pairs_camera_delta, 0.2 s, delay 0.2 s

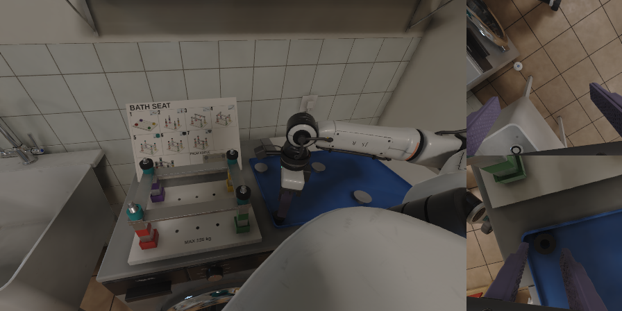R 148 151 550, 0 80 60, 22 -59 78, 45. L -404 204 119, 0 80 60, -27 58 -77, 128. Base. Head -46 37. Camera 521, 0 -80 -60

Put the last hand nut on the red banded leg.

R: position x=+0 y=+7 z=+7 rotation rx=+0.0 ry=-9.9 rz=-7.5 grip=-4 | L: position x=+0 y=+0 z=+0 | base forward=+0 left=+0 turn_left=+0.0
